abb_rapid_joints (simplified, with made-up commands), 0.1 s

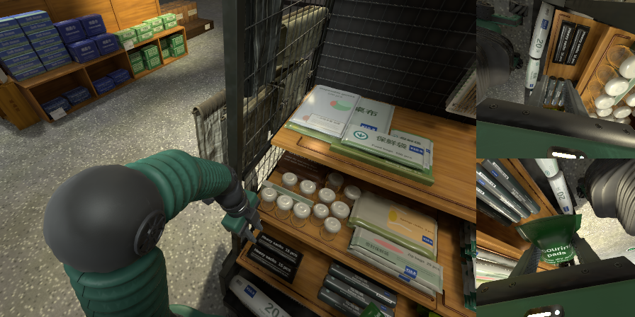R joints 68 31 43 133 28 35 -128, 376 -198 682, 16 58 -80, -97 26 -1, 57. L joints 0 6 -14 133 33 39 52, 401 193 744, 19 -29 -94, 98 6 18, 30. Torso joints 394. Base. Head 34 45. Camera 100 49 1384, 58 40 -71, 56 -83 0
T_ROB_R: MoveAbsJ [67.7,31.3,42.6,133.0,27.8,34.8,-127.6], v10, fine, tool0;
T_ROB_R: g_MoveTo 57.4;
T_ROB_L: MoveAbsJ [-0.4,5.6,-14.2,133.0,33.2,39.0,52.5], v10, fine, tool0;
T_ROB_L: g_MoveTo 29.6;
Set_torso [393.7];
Set_base [0.0,0.0,0.0];
Set_head [34.3,44.8];

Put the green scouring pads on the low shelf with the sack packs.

T_ROB_R: MoveAbsJ [67.8,31.5,42.5,132.8,27.7,34.9,-127.6], v40, fine, tool0;
T_ROB_R: g_MoveTo 55.8;
T_ROB_L: MoveAbsJ [-0.6,5.6,-14.2,133.1,33.0,38.8,52.9], v40, fine, tool0;
Set_base [0.2,4.6,0.0];
